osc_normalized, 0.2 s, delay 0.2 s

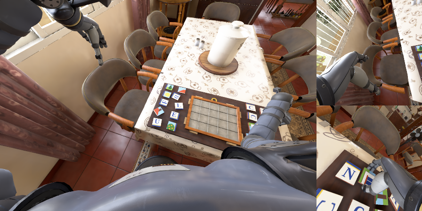R 269 -770 29, 0 0 -100, -53 -85 0, 51, tips 15 14 124, 23 80 125, 6 80 125, -9 40 60, -21 40 54. L 539 131 420, 0 0 -100, -100 0 0, 96, tips 15 12 123, 21 -106 124, 4 -106 125, -13 -107 122, -28 -104 102. Base. Camera 118 -12 654, 53 -10 -84, -18 -98 0

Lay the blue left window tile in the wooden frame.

[0.008, 0.034, 0.041, 0.000, 0.001, 0.102, 0.24, 0.000, 0.000, 0.000, 0.000, 0.000, 0.000, 0.000, 0.000, 0.000, 0.000, 0.000, 0.000, 0.000, 0.003, -0.006, 0.000, 0.000, 0.000, 0.000, 0.000, 0.000, -1.00, 0.000, 0.000, 0.000, 0.000, 0.000, 0.000, 0.000, 0.000, 0.000, 0.000, 0.000, 0.000, 0.000, 0.000, 0.000, 0.000, 0.000, 0.000]
